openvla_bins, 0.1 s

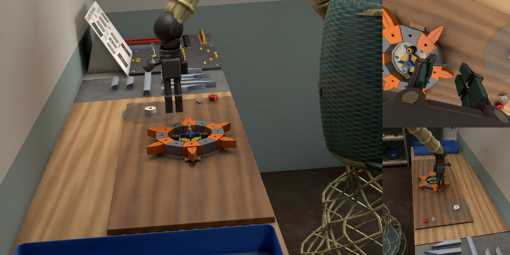R -53 -73 1822, 6 93 35, -5 -35 93, 56. Camera 704, -6 -93 -36

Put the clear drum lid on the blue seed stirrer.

119 126 149 128 130 129 127
